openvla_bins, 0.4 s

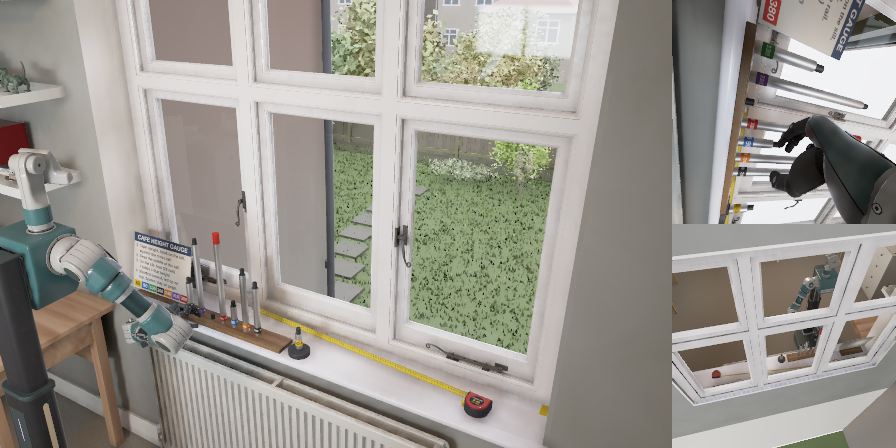R -515 354 2114, 97 21 10, 7 -70 71, 37, tips 15 21 124, 24 73 125, 6 73 125, -10 40 67, -22 39 59. Base. Camera 1233, -1 -92 -39

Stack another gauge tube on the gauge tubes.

138 125 132 155 136 179 97 128 128 128 128 128 128 128 128 128 128 128 128 128 128 128 128 128 128
